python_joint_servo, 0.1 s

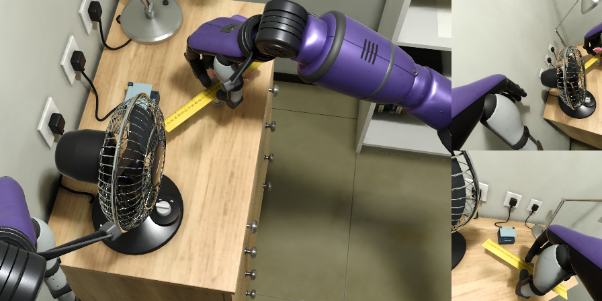R joints 82 31 -53 85 57 -88 39, 934 -235 120, -5 11 -99, 99 11 -3, 11, tips 30 55 196, 30 107 198, 11 79 109, -18 75 98, -39 74 88. L joints 101 34 -49 106 69 -116 57, 722 254 356, 0 0 -100, -100 0 0, 168, tips 26 18 216, 37 -182 218, 7 -183 219, -22 -184 213, -49 -181 180. Torso joints 396. Camera 252 164 1324, 40 -24 -89, -58 -82 -4
right.servo_j([1.440, 0.536, -0.925, 1.485, 0.995, -1.528, 0.674])
right.gripper.move(0.011)
right.move_thumb(0.030, 0.055, 0.196)
right.move_index(0.030, 0.107, 0.198)
right.move_middle(0.011, 0.079, 0.109)
right.move_ring(-0.018, 0.075, 0.098)
right.move_little(-0.039, 0.074, 0.088)
left.servo_j([1.755, 0.596, -0.853, 1.845, 1.196, -2.033, 0.993])
left.gripper.move(0.168)
left.move_thumb(0.026, 0.018, 0.216)
left.move_index(0.037, -0.182, 0.218)
left.move_middle(0.007, -0.183, 0.219)
left.move_ring(-0.022, -0.184, 0.213)
left.move_little(-0.049, -0.181, 0.180)
torso.move(0.396)

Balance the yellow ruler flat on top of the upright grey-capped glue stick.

right.servo_j([1.435, 0.538, -0.928, 1.455, 0.959, -1.486, 0.655])
right.gripper.move(0.000)
right.move_thumb(0.029, 0.060, 0.195)
right.move_index(0.030, 0.102, 0.197)
right.move_ring(-0.018, 0.076, 0.097)
right.move_little(-0.038, 0.074, 0.088)
left.servo_j([1.755, 0.597, -0.851, 1.843, 1.198, -2.034, 0.993])
